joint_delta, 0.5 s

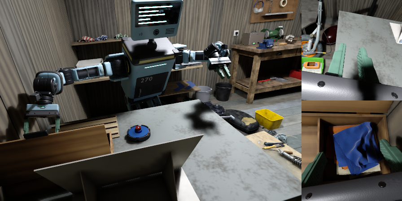R joints 133 89 -93 80 -101 61 -7, 528 -708 167, 59 -24 -77, -7 -97 24, 94. L joints 119 48 -72 114 -129 63 52, 632 163 264, 83 -29 -47, -33 -94 1, 22. Torso joints 359. Base. Camera 1262 -553 558, -83 38 -42, 44 89 -7

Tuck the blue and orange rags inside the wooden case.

R484457495439508546500460 B500500500
